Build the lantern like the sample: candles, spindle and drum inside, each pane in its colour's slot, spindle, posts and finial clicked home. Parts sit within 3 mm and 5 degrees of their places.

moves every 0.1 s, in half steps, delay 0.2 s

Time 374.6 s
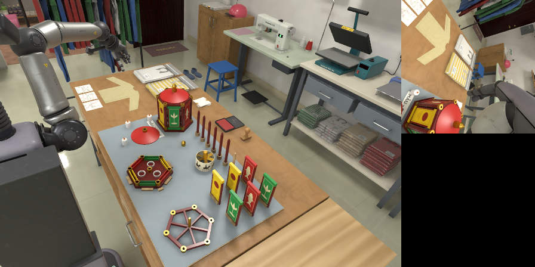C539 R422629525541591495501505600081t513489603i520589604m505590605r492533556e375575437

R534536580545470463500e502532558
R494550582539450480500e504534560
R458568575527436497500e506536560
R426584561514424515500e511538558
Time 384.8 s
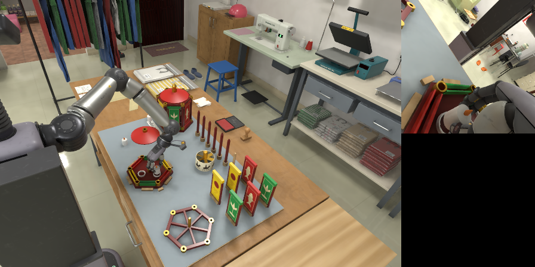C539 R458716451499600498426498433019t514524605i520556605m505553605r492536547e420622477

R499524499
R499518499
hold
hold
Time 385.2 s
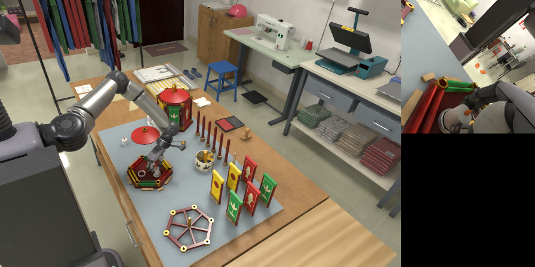C539 R457719451498600494426495433019t513524605i520557605m505554605r492536547e421625477

hold
Rt501513496i499492498m501496499
Rt500505499i500497500m500498500
R497498500t500499500i500501500m500501500
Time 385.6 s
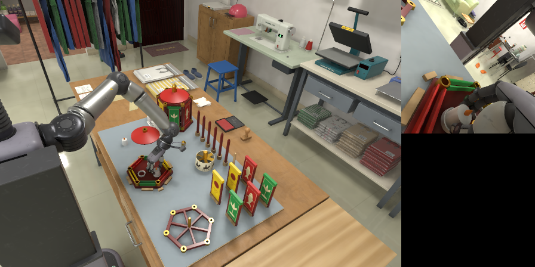C539 R457720451499600494426495433019t513524605i520557605m505554605r492536547e421626477

R497494500t500498500i500502500m499502500
R499480499t500497500i500504500m500504500
R497460500501502499500t500501500i499500500m500500499
R496434507503504500500t500496500i500504500m500504500
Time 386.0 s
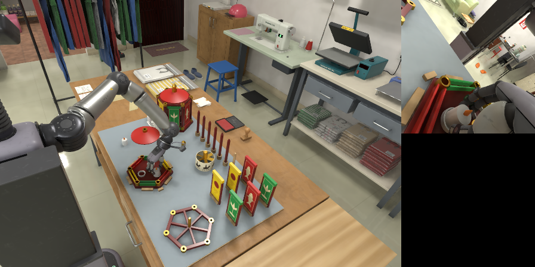C539 R457720451498600494426495433022t513522605i520558606m505555605r492536547e421626477

R488416522504510502500t500493500i500505500m500507500r500499504e473450498
R473416556507526504500t500493500i500504500r500498505e473446495
R456426593512542508500i500502500r500498506e478446491
R442446622517558509500m501502501r500499505
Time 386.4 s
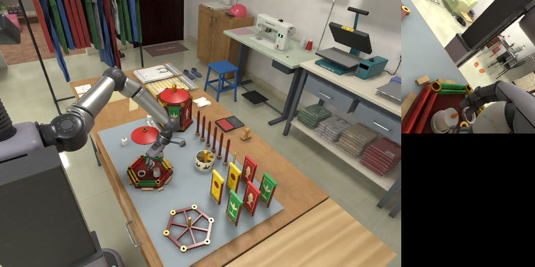C539 R457712453498600495425496434029t513519605i520562606m504559605r492536548e418621478

R436462642521564511500m501501501
R435476651524568508500m501501500
R437484655525570507500r500500501
R441492659525572504500e488474492
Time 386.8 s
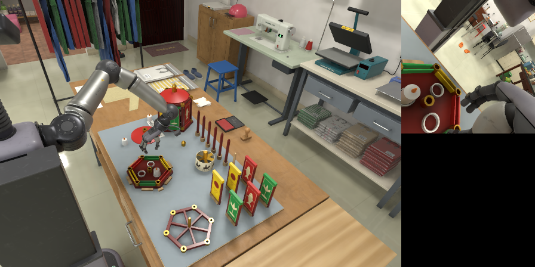C539 R449702470495600504410497456037t513514605i520564606m505564606r492534554e414613476

R446496662525572501500e489480494
R453500664527572500500
R459502667527572497500
R464506667526574492500
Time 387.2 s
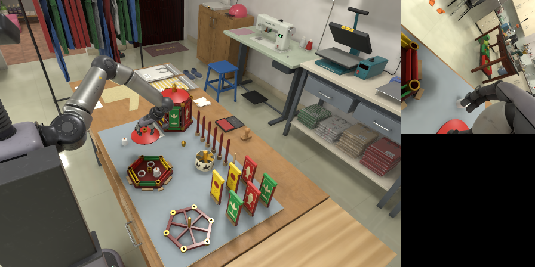C539 R440701496497598519400498493038t513514605i520564606m506564605r492534555e412609475

R471508669526574490500
R477514669524572488500
R481522668523572487500
R485536659519568485500
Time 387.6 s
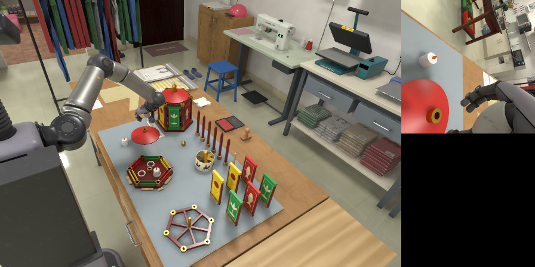C539 R435701523510594531405500532038t513514605i520564606m506564605r492534555e407609476

R488550645516562485500
R492558609512546489500
R495558571509530492500
R500542533
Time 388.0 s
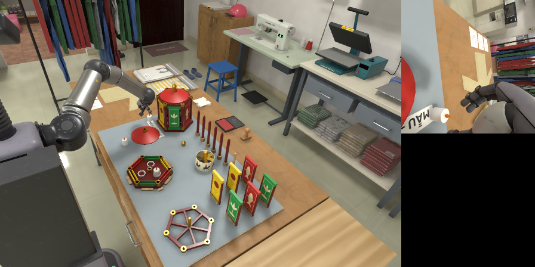C539 R433706549530589534423501564038t513514605i520564606m506564605r492534555e402617480

R501524510503508497500
hold
hold
hold
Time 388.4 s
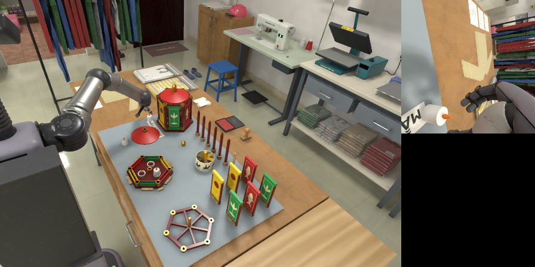C539 R433713558537587532432501574038t513514605i520564606m506564605r492534555e401626482

hold
hold
R500520500501500499500
R500538500504500499500t500505500i500495500m500496500
R500552500t500506500i500494500m500495500
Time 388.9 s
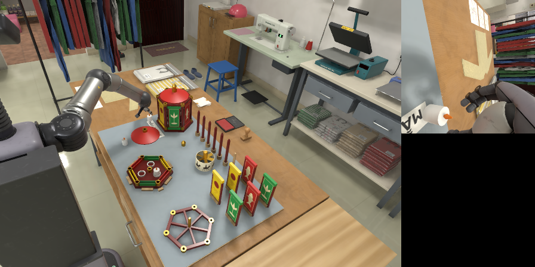C539 R433714558537587532433501574038t513514605i520564606m506564605r492534555e401627482

R501548499t500506500i500494500m500495500
R499534499t500506500i500494500m500495500
Rt500506500i500494500m500495500
Rt500503500i500494500m500495500
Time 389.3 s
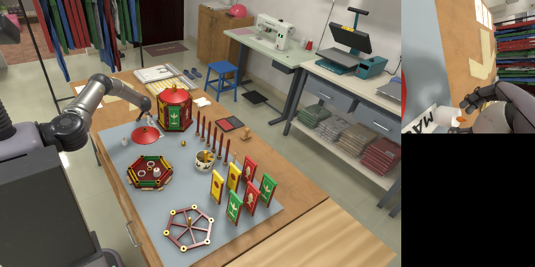C539 R433721559537586534433500574028t513519605i520558606m506560605r492534555e402632482

Rt500500499i500499499m500495500
Rt500504499i500497499m500499500
Rt501512498i499495499m500498499r500500499
R500498497t502518496i499492498m499496498r500500498
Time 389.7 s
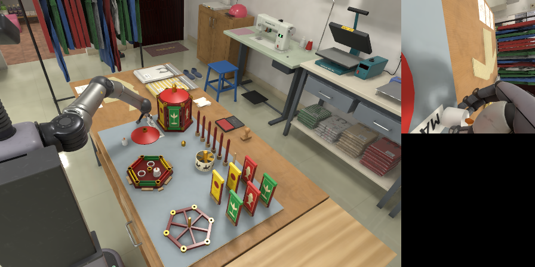C539 R433723559537586534433500574023t512520605i520555606m506555606r492534555e402635483

Rt502521494i498490497m499493497
Ri498489497m499492497r500500497
Ri498488497
R499490499t503519494r500500498
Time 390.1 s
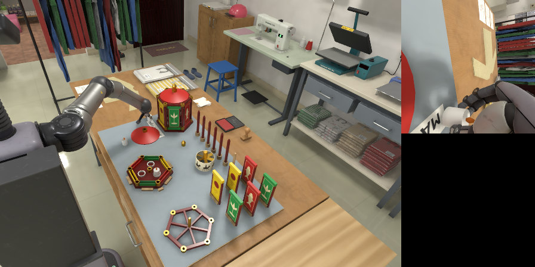C539 R433723559537586534433500574020t512522605i520555606m505555605r492534554e402635483

R500478497i498488496r500500498
R502458487500498500500
R502440470500496500500r500500498
R508430432500490500500
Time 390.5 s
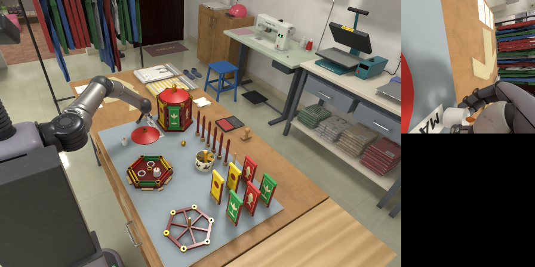C539 R433722559537586534433500574020t512523605i520555606m505555605r492534551e402634483

R515430393500484500500r500501498
R523442361500478500500
R527454344500476500500
R528468334500474500500
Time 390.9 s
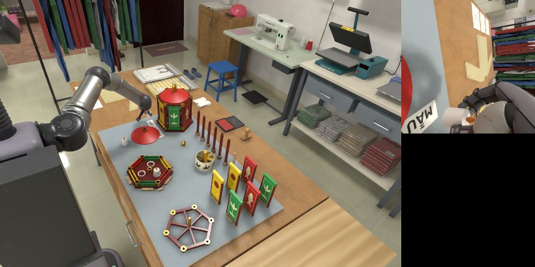C539 R434713551536586535430500571020t512523605i520555606m504555605r492534549e401622481

R527476333500474500500r500501499
R527484330500472500500e535466481
R527490330499472501500e542480486
R527494330499472501500e548494490
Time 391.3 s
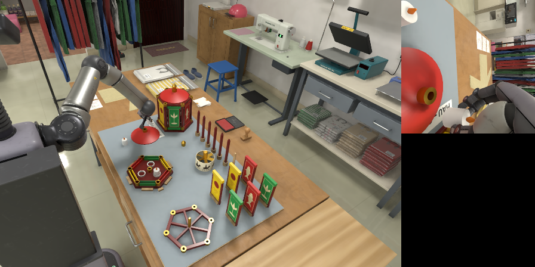C539 R438706526531586540421500561020t512523605i520555606m504555605r492535548e403610477

R527500330499474501500e553508495
R527506330500474500500e562524497
R527514333500474500500e569536498
R525528340499474499500e582554494
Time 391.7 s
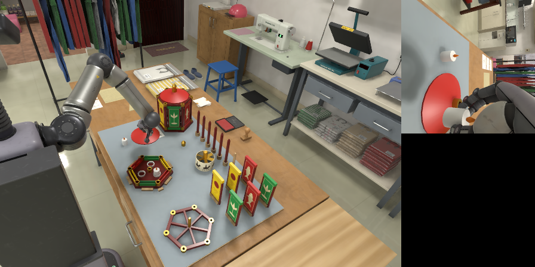C539 R443705499524586544412500548020t512523605i520555606m504555605r492536547e410607475

R523540355500476500500
R517550392499482501500
R511550430
R504538466
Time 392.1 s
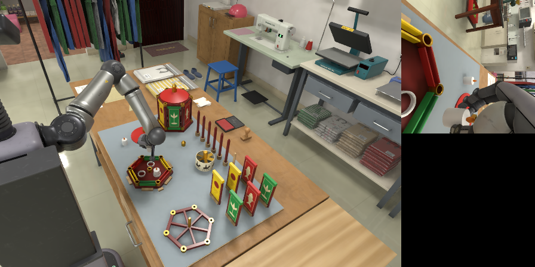C539 R447709474518586548407500536020t512523605i520555606m504555605r492536547e422614474

R499520484499498499500
Ri498488496m501492496r500501499
hold
hold
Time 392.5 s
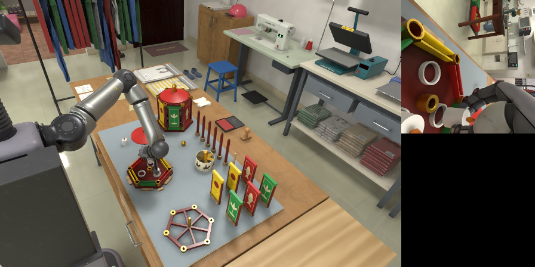C539 R448716465515586548405499531020t512523605i520555606m504555605r492536547e430621472

hold
R501498504490500504500
R503500506481500506500
R503508506481500506500
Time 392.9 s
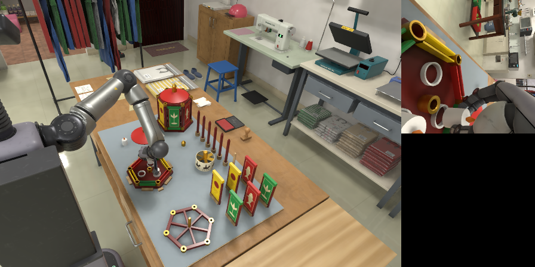C539 R448716464516586548405500531020t512522605i520554606m506555605r492537546e430621472

R500516503
R500522500
R499522499
R500516500
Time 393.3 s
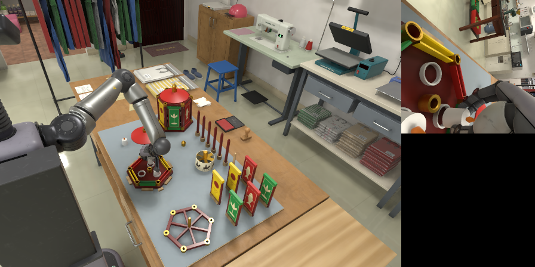C539 R449717465513591540405500531020t512522605i520554606m506555605r492537546e428621473

hold
hold
hold
Rt503515496i499491497m499494498
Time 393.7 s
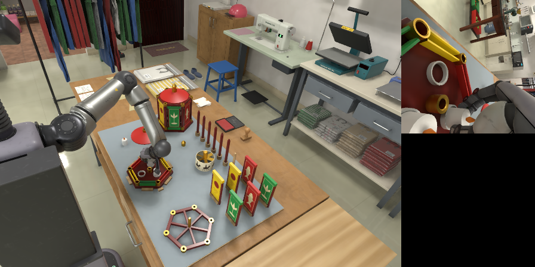C539 R449720465513591540405500531020t512522605i520554606m506555604r492537546e430623473

R497498500t501505499i500497499m500498499
Rt500499500i500501500m500501500
R497494500t500498500i499502500m501502500
R499478499t500497500i499503500m500503500
R497456500t500501500i499500500m500501500
R490428510497504500500t500496500i500505500m500505500
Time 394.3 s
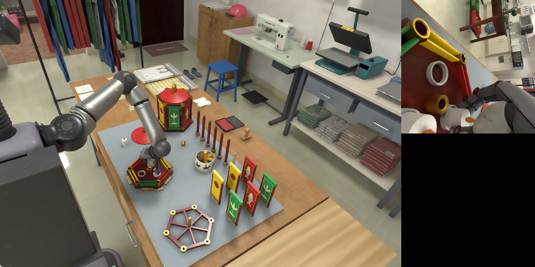C539 R449720465513591540405500531024t512520605i520556606m506556605r492537546e430623473

R475408523493508501500t500493500i500509500m500507501r500499504
R446408553484520507500t500494500i500508500
R416422583477530511500r500499504
R394450607473538515500r500499505e354424496
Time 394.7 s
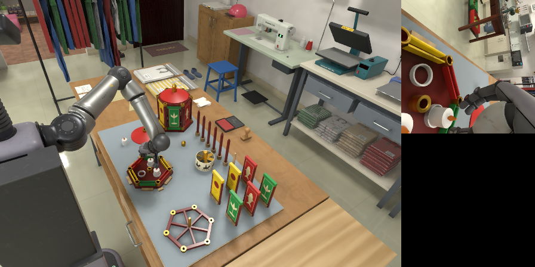C539 R448711466513591538405500533031t512517605i520561606m506561605r492536547e423618475

R383472618470544517500
R381492622468546519500r500499504
R381508622468546522500m499501500
R387532613472544523500
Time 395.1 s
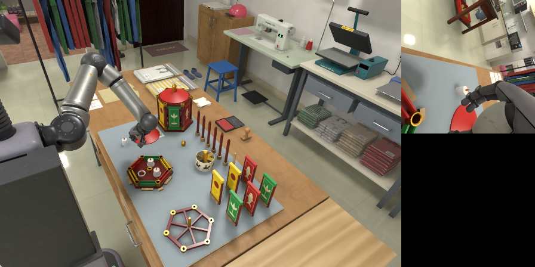C539 R433701481513597523413500549039t512513605i520565606m506564605r492535553e400606475

R399550600477538522500
R427562571485528516500
R456560544491518511500
R480544519
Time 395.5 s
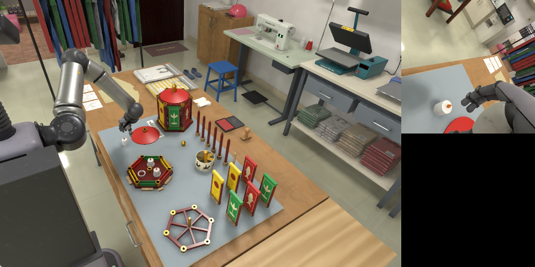C539 R415705499504600504427500569040t512513605i520565606m505565606r492534555e387604474

hold
hold
hold
hold
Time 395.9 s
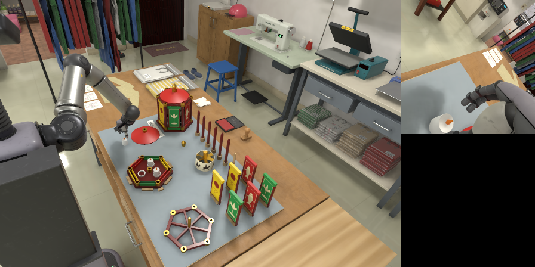C539 R409713505500600500433500574040t512513605i520565606m505565606r492534555e387610476

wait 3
R500498497
hold
hold
R499520496
R499540496t501505500i500495500m500495500
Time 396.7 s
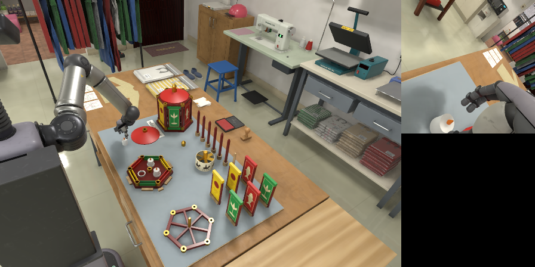C539 R409713505500600500433500574040t512513605i520565606m505565606r492534555e387610476

R499552496t501506500i500494500
R499548499t501507500i500494500m500495500
R499532499t500506500i500493500m500494500
Rt500506500i500493500m500495500
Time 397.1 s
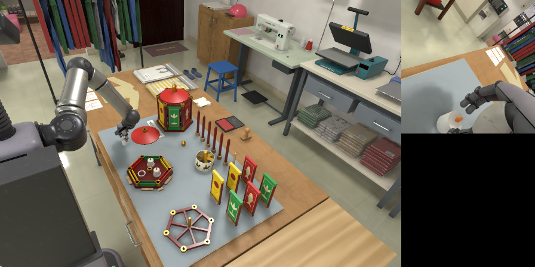C539 R409719504500600500433500574031t513517605i520561606m505561606r492534555e388613478

Rt500506500i500493500m500494500
Rt500501499i500498499m500494499
R499500499m501497500
Rt501510497i500494498m500498498
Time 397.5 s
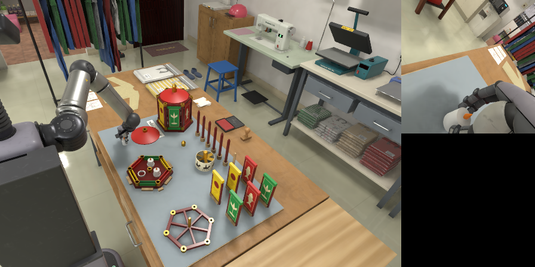C539 R409722504500600500433500574022t512521605i520555606m505556606r492534555e389617479

Rt501517496i499492498m500496498r500500497
Rt501517496
Rm500495498
Ri499492498m500494498r500500498
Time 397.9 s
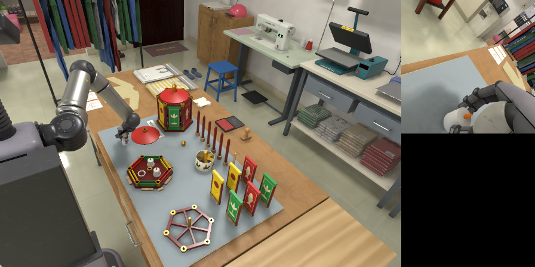C539 R409723504500600500433500574020t512522604i520554605m505555605r492534554e389617479

R499492499t502514497r500500498
R500480497r500500498
R502460493
R508440482r500500498
R524426453
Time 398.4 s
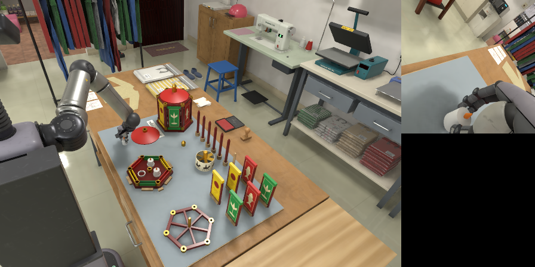C539 R409722504500600500433500574020t512522605i521554606m505555605r492534551e389616479

R544424421
R560436392t503514496r500501498
R571452374t503516495i498491497
R576468364t503518495i498490497m500493497
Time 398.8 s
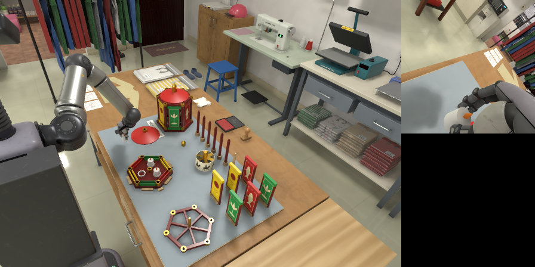C539 R413712498500600500433500574020t512522605i521554606m505555605r492534549e389608476

R578480361t503519494i498489497m500492497r500501499
R579492358
R577504360
R574524368t502519494
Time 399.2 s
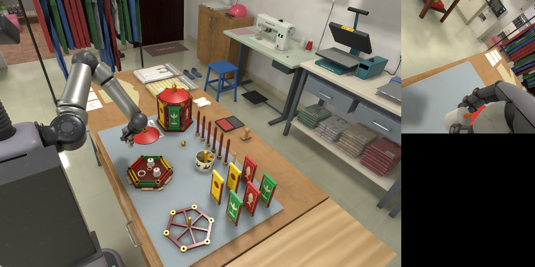C539 R425705478500600501433499574019t513523605i521554606m505555605r492535547e397606475

R564542383
R547554415
R527554447
R512540475499500499500
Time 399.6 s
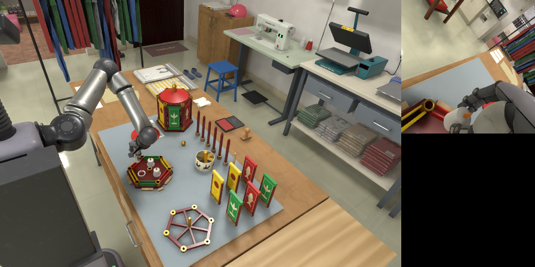C539 R437708457499600501433499574019t513523605i521554606m506555605r492536547e415614476

hold
hold
hold
hold
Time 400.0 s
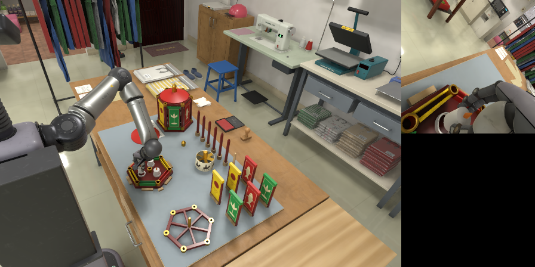C539 R441715450500600500433500574019t513523605i521554606m506555605r492536547e425620475

hold
hold
R497498500
R496498501
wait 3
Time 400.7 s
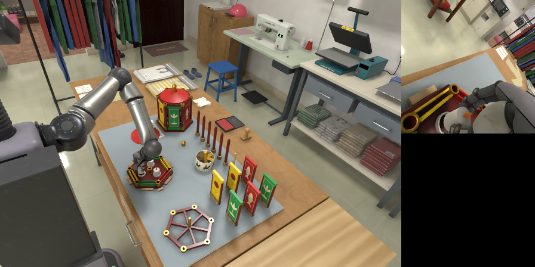C539 R440716450500600500433500574019t513523605i521554606m506555605r492536547e425620475

hold
R501500499498500504500
R504502499498500507500
R504510499498500507500
R503516500
R500522500
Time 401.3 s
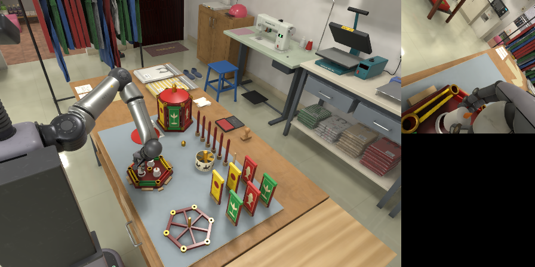C539 R441716450498600499433499574019t513523605i521554606m506555605r492536547e425621475

R500522500
R497518500
hold
hold
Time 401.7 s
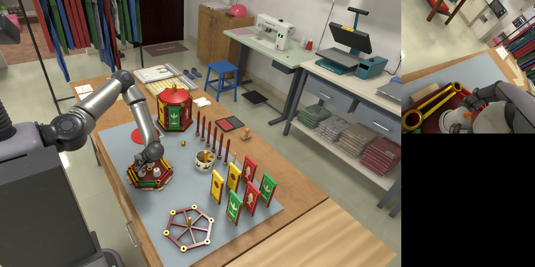C539 R441719450496600499433498574019t513523605i521554606m506555605r492536547e428623474

hold
Rt503515496i498491497m499494498
R499500499t501505499i499497499m500498499
R499498499t500499500i500501500m500501500
R499494499t500498500i500502500m501502500
R499480501t500497500i500503500m500503500
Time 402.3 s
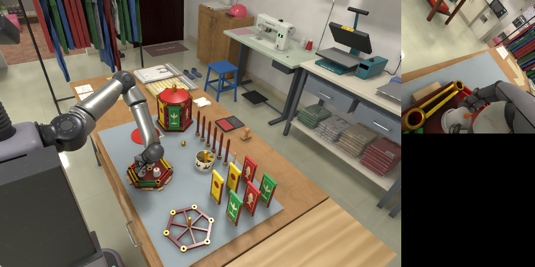C539 R441720450496600499433498574020t513522605i521555606m505555605r492536547e429623474

R500458500500502500500t500500499i500501500m500501500
R511428500500508500500t500498500i500502500m500502500
R530406502500518500500t500499500i500502500m500501500r500499502
R566402507501538499500t500499500r500499504
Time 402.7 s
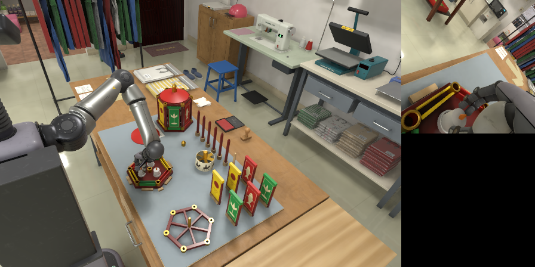C539 R441716450496600499433498575025t513520605i521557606m505557605r492536547e427622474

R599412512500558497500t500501500i499500500r500498505
R624430513500572497500r500498505
R635444513499578499500r500499505
R638456513499580499500
